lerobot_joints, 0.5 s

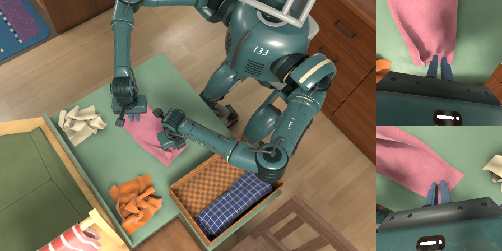R joints 102 25 -111 84 -72 75 1, 500 -102 35, -7 6 -100, 80 -59 -9, 9. L joints 98 25 -103 96 99 -80 -29, 444 68 35, -6 -1 -100, -99 15 6, 10. Torso joints 248. Base. Camera 734 437 1212, -28 -31 -91, -79 61 4
{"right_j1.pos": 101.8, "right_j2.pos": 25.0, "right_j3.pos": -111.3, "right_j4.pos": 84.1, "right_j5.pos": -71.8, "right_j6.pos": 74.9, "right_j7.pos": 0.6, "right_grip.pos": 8, "left_j1.pos": 97.6, "left_j2.pos": 24.8, "left_j3.pos": -103.4, "left_j4.pos": 96.4, "left_j5.pos": 99.3, "left_j6.pos": -79.8, "left_j7.pos": -29.0, "left_grip.pos": 9, "t1.pos": 248.3, "forward.pos": 0.0, "left.pos": 0.0, "turn_left.pos": 0.0}

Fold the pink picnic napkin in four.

{"right_j1.pos": 102.9, "right_j2.pos": 24.0, "right_j3.pos": -113.4, "right_j4.pos": 88.3, "right_j5.pos": -76.5, "right_j6.pos": 72.4, "right_j7.pos": 6.9, "right_grip.pos": 10, "left_j1.pos": 98.7, "left_j2.pos": 24.7, "left_j3.pos": -105.9, "left_j4.pos": 99.6, "left_j5.pos": 97.0, "left_j6.pos": -76.7, "left_j7.pos": -10.5, "left_grip.pos": 6, "t1.pos": 248.4, "forward.pos": 0.0, "left.pos": 0.0, "turn_left.pos": 0.0}
